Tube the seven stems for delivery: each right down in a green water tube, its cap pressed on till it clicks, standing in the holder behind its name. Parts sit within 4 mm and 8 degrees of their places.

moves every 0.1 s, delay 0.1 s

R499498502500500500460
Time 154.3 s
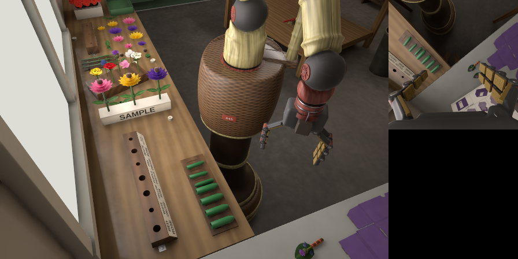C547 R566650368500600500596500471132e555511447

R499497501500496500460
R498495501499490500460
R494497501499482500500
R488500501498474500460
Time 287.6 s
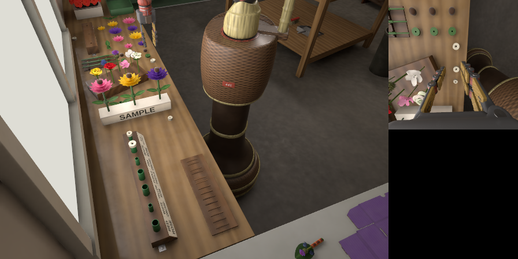C547 R436693596500600499592500539043e488532575

R500537523
R500531515
R500523509
R500516506
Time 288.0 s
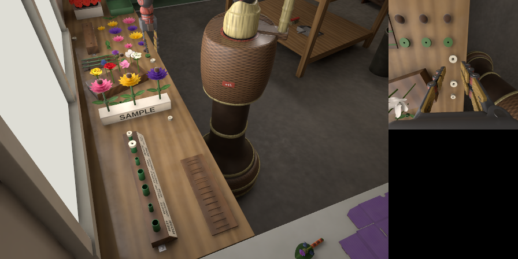C547 R436707605501600499592500539043e481544584

R500508503
hold
hold
hold
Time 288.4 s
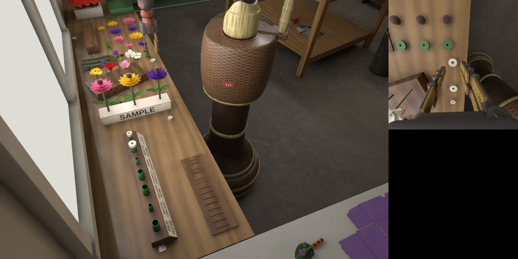C547 R436711607500600500592500539043e479548586

R501499499
hold
R501500499
hold
R501499499
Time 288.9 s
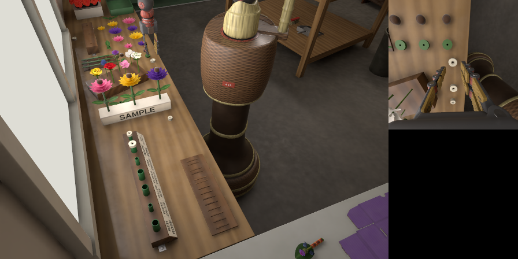C547 R436711606500600500592500539043e479548586

hold
hold
R500506500500500500497
R499515502
R499524502
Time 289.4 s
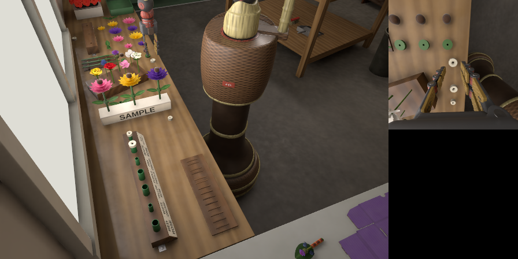C547 R435713606500600500592500539043e478549586

R499525503
R500521501
R501515500
R501507499
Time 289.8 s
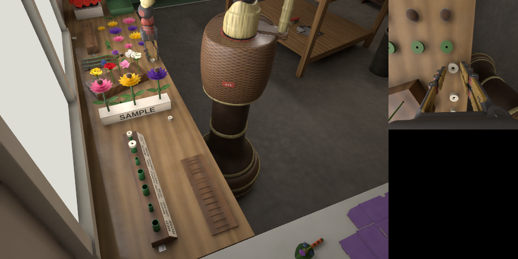C547 R435723608501600500592500539040e474557589

hold
hold
R501498500500500501482
hold
